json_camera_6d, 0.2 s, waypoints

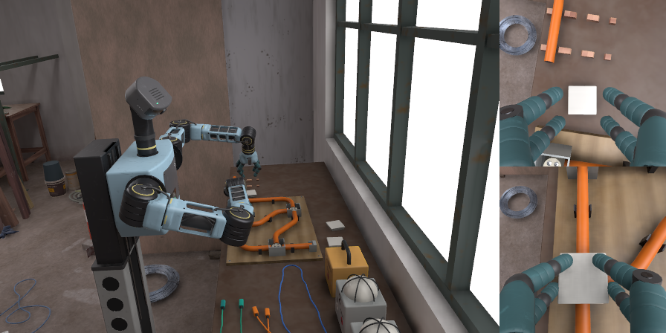R -38 200 1639, 5 58 82, 100 -7 -2, 20, tips 19 -18 131, 19 18 131, -19 35 132, -19 -35 132. L -6 28 1949, 1 74 67, 99 -11 11, 42, tips 19 29 131, 19 -29 131, -19 -28 131, -19 29 131. Base. Camera 832, -6 -93 -35
{"right": {"position": [-0.038, 0.200, 1.639], "rotation": [-0.044, -0.815, 0.577, 0.998, -0.065, -0.016], "gripper": 0.020, "thumb": [0.019, -0.018, 0.131], "index": [0.019, 0.018, 0.131], "middle": [-0.019, 0.035, 0.132], "ring": [-0.019, -0.035, 0.132]}, "left": {"position": [-0.006, 0.028, 1.949], "rotation": [-0.157, -0.666, 0.730, 0.988, -0.110, 0.113], "gripper": 0.042, "thumb": [0.019, 0.029, 0.131], "index": [0.019, -0.029, 0.131], "middle": [-0.019, -0.028, 0.131], "ring": [-0.019, 0.029, 0.131]}, "base": [0.000, 0.000, 0.000]}

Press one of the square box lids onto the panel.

{"right": {"position": [-0.037, 0.212, 1.645], "rotation": [-0.035, -0.717, 0.697, 0.998, -0.062, -0.014], "gripper": 0.021, "thumb": [0.019, -0.018, 0.131], "index": [0.019, 0.018, 0.131], "middle": [-0.019, 0.020, 0.130], "ring": [-0.019, -0.020, 0.130]}, "left": {"position": [-0.005, 0.028, 1.950], "rotation": [-0.157, -0.665, 0.730, 0.988, -0.109, 0.113], "gripper": 0.042, "thumb": [0.019, 0.029, 0.131], "index": [0.019, -0.029, 0.131], "middle": [-0.019, -0.029, 0.131], "ring": [-0.019, 0.029, 0.131]}, "base": [0.000, 0.000, 0.000]}
